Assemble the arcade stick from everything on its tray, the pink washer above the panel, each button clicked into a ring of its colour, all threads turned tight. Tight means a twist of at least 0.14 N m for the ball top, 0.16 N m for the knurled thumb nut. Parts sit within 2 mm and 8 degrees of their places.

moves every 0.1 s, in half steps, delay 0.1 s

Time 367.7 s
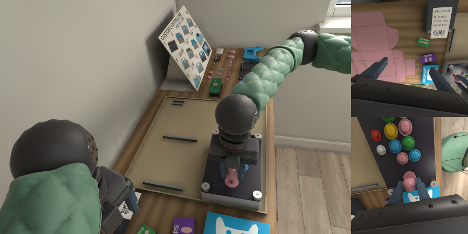C540 R527637347500600500597500477033e606597444 L465601293500600500553500585110e508565176

R503498499500426500500e495492497
R501498498499404502500
R503496499499396502500
R503496499500394500500
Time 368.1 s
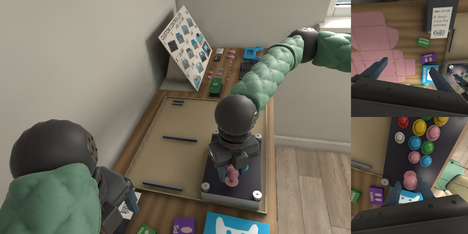C540 R527638346500600500593500537045e606595444 L465601293500600500553500585110e508565176

R503496499502396501500
R503496499500392500500
R503496499500412500500
R503498499499458502500
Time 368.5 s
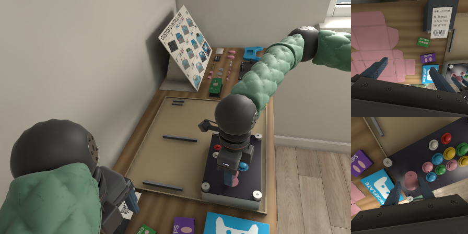C540 R527637346500600500539500592045e605594444 L465601293500600500553500585110e508565176

hold
R502498501500498500500
hold
hold
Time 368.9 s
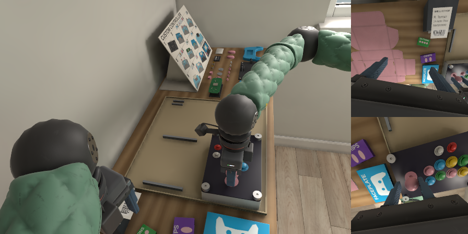C540 R527637346500600500528500596045e605594444 L465601293500600500553500585110e508565176

hold
R503498499500522500460
R503498499500548500460
R503498499500576500460
R503496499499596502460
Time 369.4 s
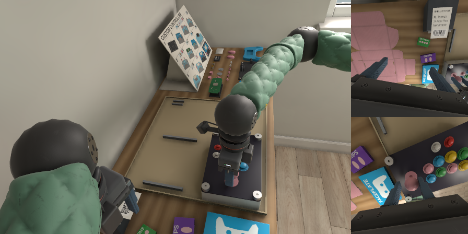C540 R527638346500600500545500589041e605594444 L465601293500600500553500585110e508565176

R503498499499602502500
R503498499500606500500e497506498
R503498499500608500500
R502496501500608500500
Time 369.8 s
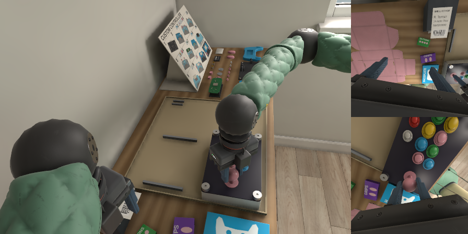C540 R527638346500600500594500534035e605595444 L465601293500600500553500585110e508565176

R502496501500588500500
R503498499500548500500
R503498499
hold
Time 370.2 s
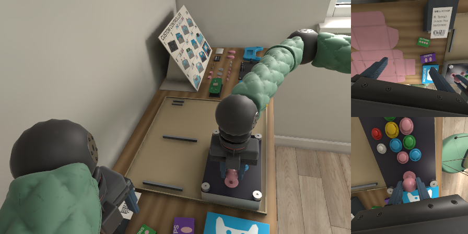C540 R527637346500600500597500476033e605596444 L465601293500600500553500585110e508565176

hold
R503498502
R504500505
R505500506
R505500506
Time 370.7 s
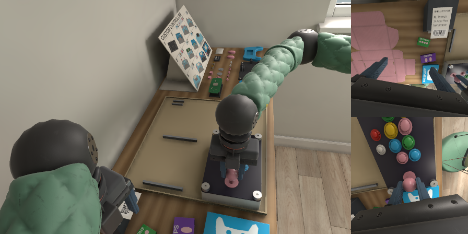C540 R527638347500600500597500475033e606597444 L465601293500600500553500585110e508565176

R505500506
R505500503
hold
hold
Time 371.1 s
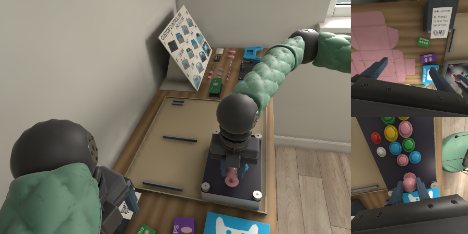C540 R528638348499600500597501475033e607597445 L465601293500600500553500585110e508565176

R504498501499506497500
R504498501499514497500
R503498499500514500500
R503498499500510500500
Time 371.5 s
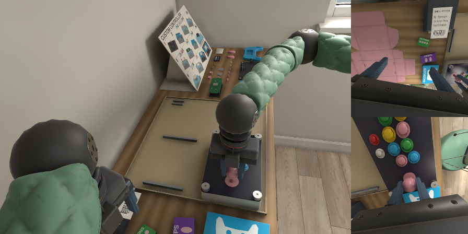C540 R528638348500600500595500469033e607597445 L465601293500600500552500585110e508565176

R504498501500508500500
R504498501500506500500
R504498501500504500500
hold
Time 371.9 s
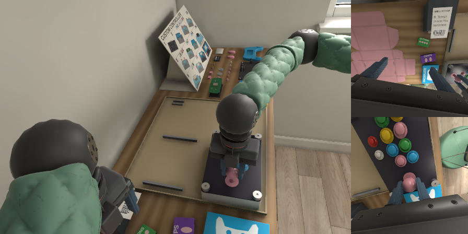C540 R528638348500600500594500466033e607597445 L465601293500600500553500585110e508565176

hold
R502498501500502500512
hold
hold
hold
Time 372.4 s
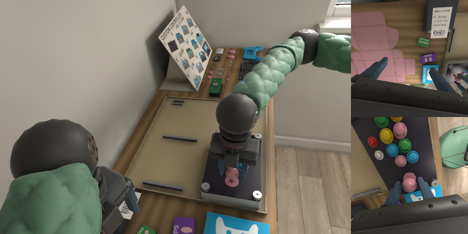C540 R528638348500600500594500465045e607597445 L465601293500600500553500585110e508565176

R503492499
R503482499
R504464501
R504448501
